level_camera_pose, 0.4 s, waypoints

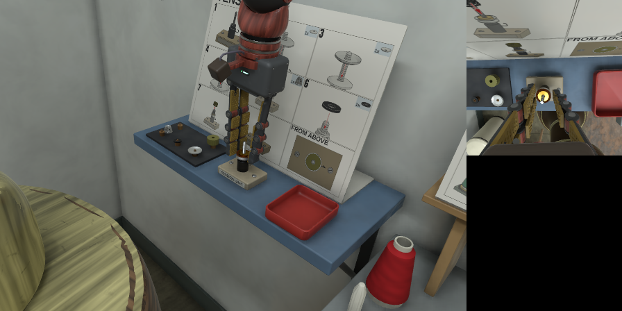R 39 345 605, -5 100 6, 71 7 -70, 31. Base. Camera 409, 2 51 86, 100 -5 0
R510586401495600506571507430031 B500500500

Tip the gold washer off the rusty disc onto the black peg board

R510586401495600506571507430023
